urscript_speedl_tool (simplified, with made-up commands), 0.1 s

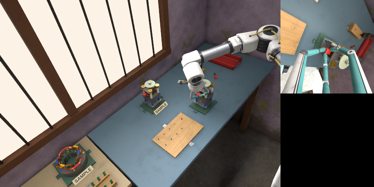R 214 865 864, 19 89 41, 70 -42 58, 16, tips 0 -13 202, 14 11 201, -13 -1 198. Base. Camera 1004, -10 68 73, 99 15 0

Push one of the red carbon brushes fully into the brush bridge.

speedl(in_tool([0.000, 0.000, 0.000, 0.00, 0.00, 0.00]), a=5)
rq_move(254)
set_thumb([0.000, 0.011, -0.015])
set_index([-0.012, -0.016, -0.010])
set_middle([0.000, 0.000, 0.000])
set_base([0.000, 0.000, 0.00])
